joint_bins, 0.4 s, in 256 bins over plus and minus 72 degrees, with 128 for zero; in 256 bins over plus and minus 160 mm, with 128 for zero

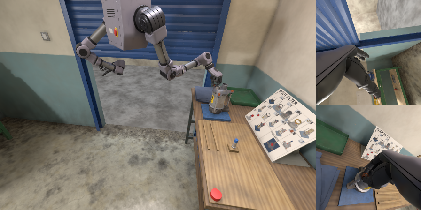R joints 22 -8 78 -44 -84 66, 560 -310 1070, 2 -5 -100, 41 -91 5, 7, tips 16 34 124, 21 59 125, 5 53 124, -12 43 55, -28 40 51. L joints -57 12 115 -43 -111 73, -87 463 1054, -83 26 -49, -21 -96 -16, 96, tips 15 12 123, 26 -105 124, 5 -106 125, -16 -106 122, -40 -102 103. Torso joints 682. Base. Camera -399 -910 1543, 48 69 -54, 83 -56 1

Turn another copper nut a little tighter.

128 128 128 128 128 128 17 122 96 144 130 148 137 128 140 135 128 128 128 128 128 128 128 128 128 128 128 128 255 128 128 128 128 128 128 128 128 128 128 128 128 128 128 128 128 128 128 128
